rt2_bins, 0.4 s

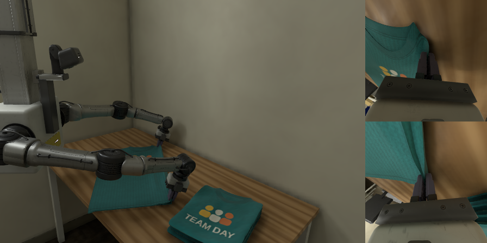R 645 -114 27, -34 -4 -94, 93 11 -34, 5. L 572 501 27, -34 -4 -94, 93 11 -34, 4. Base. Camera 617 -1096 690, 7 95 -29, 100 -6 3

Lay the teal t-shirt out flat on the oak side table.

0 130 128 127 128 128 128 249 130 128 127 128 128 128 255 128 128 128
